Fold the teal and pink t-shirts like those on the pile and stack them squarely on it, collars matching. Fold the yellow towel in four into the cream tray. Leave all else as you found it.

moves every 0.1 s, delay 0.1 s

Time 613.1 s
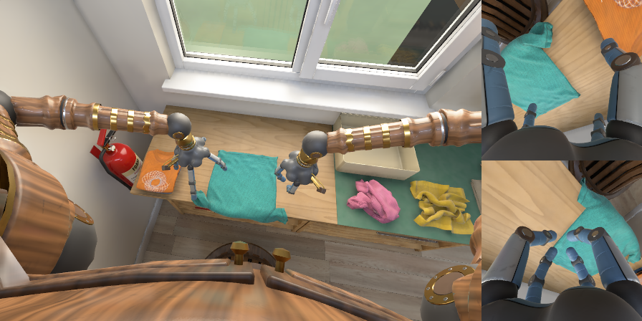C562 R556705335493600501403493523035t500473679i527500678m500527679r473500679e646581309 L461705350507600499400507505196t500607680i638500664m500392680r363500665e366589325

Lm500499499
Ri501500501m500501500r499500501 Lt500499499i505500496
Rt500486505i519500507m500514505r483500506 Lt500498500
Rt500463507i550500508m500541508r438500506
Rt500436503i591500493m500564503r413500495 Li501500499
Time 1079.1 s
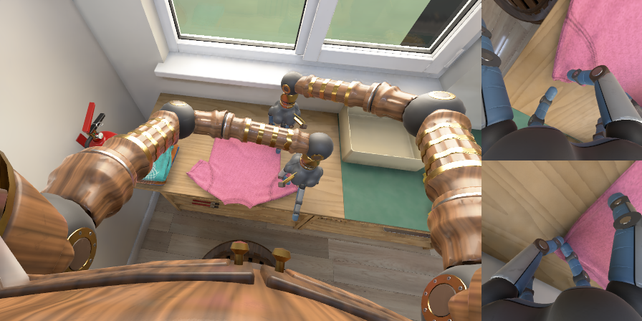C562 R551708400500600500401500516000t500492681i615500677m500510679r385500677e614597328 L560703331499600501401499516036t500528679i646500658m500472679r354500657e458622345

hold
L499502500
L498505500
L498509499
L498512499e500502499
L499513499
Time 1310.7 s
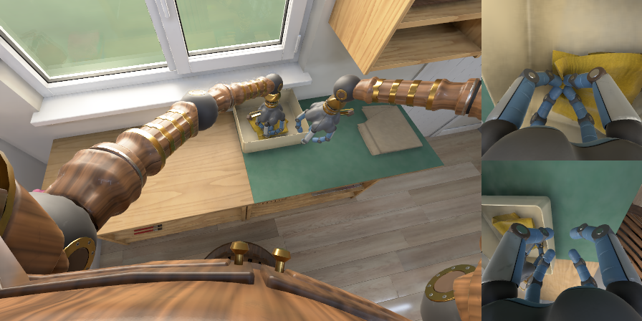C562 R576691382485599508445498417051t500465679i535501679m500535679r465500679e649572307 L541727410506599485408511538009t500517673i514501671m499488671r484500672e474614347

L498499498t500486492m501519487
Lr523500486
L498499498i479499487m501520487
L497499499r523500485
Lt500485491r524500484
Li478499486m501521486
R499499499 L498500498
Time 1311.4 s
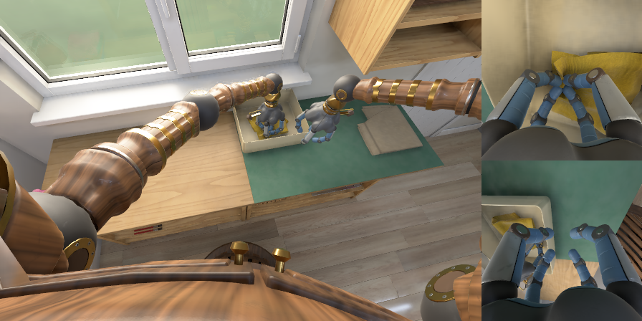C562 R576691382485599508445498417051t500465679i535500679m500535679r465500679e649572307 L541727410506599485408511538009t500516674i514501672m499488672r484500673e475614347

hold
hold
hold
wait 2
L497495498
L497490498
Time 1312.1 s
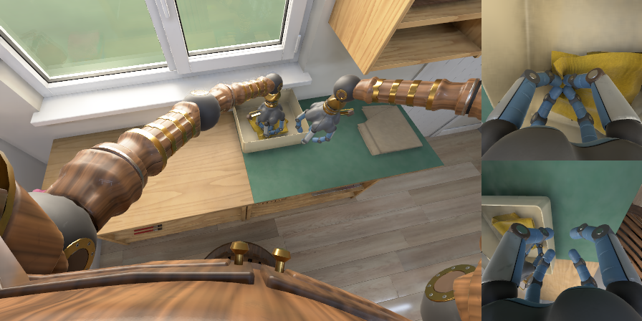C562 R577691382485599508445498417051t500465679i535501679m500535679r465500679e649572307 L541727411506599485408511538009t500516674i513501672m499488672r484500673e475614347

L497488499t500484490r525500483
L498487499
L498487499
L498488498i477499485m501522485
hold
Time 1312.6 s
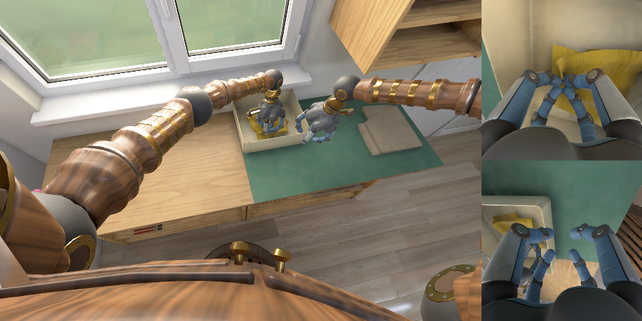C562 R577691382485599508445498417051t500465679i535501679m500535679r465500679e649572307 L540721411506599486408511538008t500516674i513501672m499488672r484501674e469612349

L499497498
hold
hold
hold
hold
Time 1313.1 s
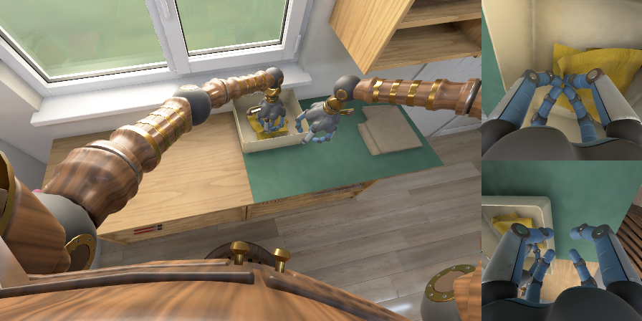C562 R577691382485599508445498417051t500465679i535500679m500535679r465500679e649572307 L541720411506599485408511538008t500516674i513501672m499488672r484501674e469612349

L497498497
hold
hold
hold
L498502497500501500500
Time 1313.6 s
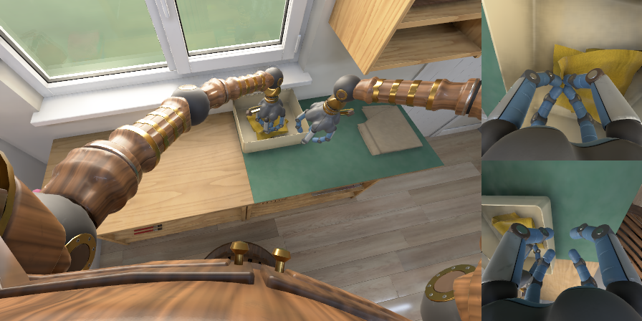C562 R577691382485599508445498417051t500465679i535501679m500535679r465500679e649572307 L540720410506599485408511538008t500516674i513501672m499488672r484501674e469612349

L498505495500502500500
L498506495500502500500
L497506496501502500500
L497506495501503500500
L497506495
